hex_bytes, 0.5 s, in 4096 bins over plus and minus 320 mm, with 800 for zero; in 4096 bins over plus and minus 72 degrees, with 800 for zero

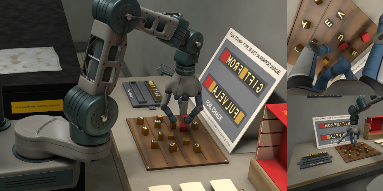R 150 700 1345, 0 100 0, 100 0 5, 25, tips 0 -22 157, 125 0 137, 0 22 157, 24 0 98. Base. Camera 758, 2 42 91, 100 -5 0

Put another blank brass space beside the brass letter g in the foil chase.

6AD84684E80380482DD89800800800800800800800800800800800800800800800
